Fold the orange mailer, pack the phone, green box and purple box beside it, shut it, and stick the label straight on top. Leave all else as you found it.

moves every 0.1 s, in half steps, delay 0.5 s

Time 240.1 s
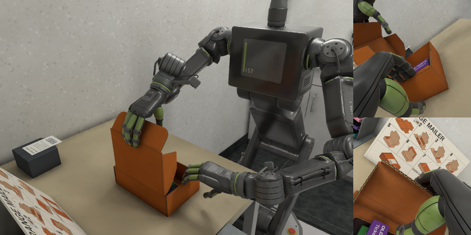C526 R479600418491599489435486425079t515500625i521594625m504594625r487594622l473595607e491597505 L517636406452581533566559453053t515487624i521420625m504419625r487419621l472417609e619611411

R537506546502502499500 Lm500505500
R543510554505502495500
R541514553508500494500
R540520551511500491500
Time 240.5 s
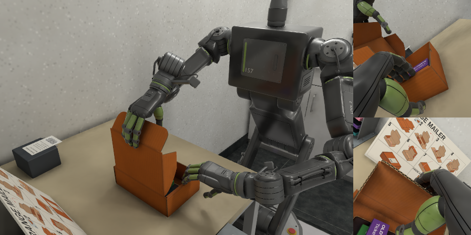C526 R479600418491599490435486425079t515500625i521594625m504594625r487594622l473595607e490596506 L517636407452581533566559453052t515487624i521420625m504420625r487419621l472417609e619611411

R538526548513500489500m501498501
R534528541513500489500i500498501 Lm500506500
R528528533513500489500i500497501
R514526516514498487500m500496500 Lm500505501
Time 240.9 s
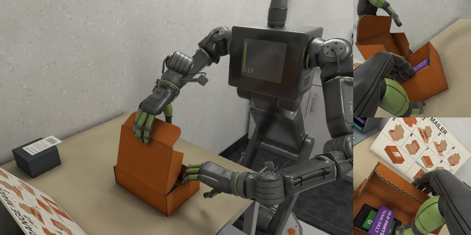C526 R488603428493599493434490425080t515500625i521595625m504595625r487594622l473595607e491601510 L518636407452581533566559453052t515487624i521420625m504420625r487419621l472417609e619611411

R500522500514498487500
R491520489508500492500i500498500
R487520486500502500500
R489522489489500509500m500499500
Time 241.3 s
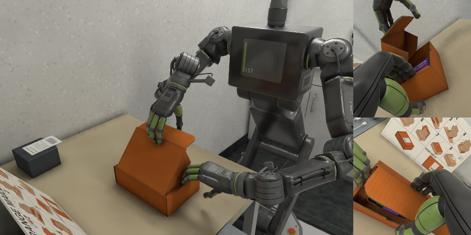C526 R496609437501600502434502425080t515500625i521595626m504595626r487594622l473595607e493606513 L517636407452581533566559453052t515487624i521420625m504420625r487419621l472417609e619611411

R490524493479500517500e498520537
R490524493478500519500t500502500i500501500e497520539
R487524488481500516500m500501500
R484522483487500511500t500505500i500502499
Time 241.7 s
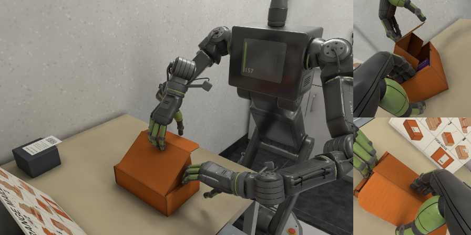C526 R495614436506600507434510425077t515500625i521592626m504592626r487594622l473595607e494606512 L518636406452581533566559453052t515487624i521420625m504419626r487419621l472417609e619611411

R483522481492500506500m500502500 Lm500506499
R479522480t500507501i500501500
R481520480500500500500t500507501
R489512489t499507501
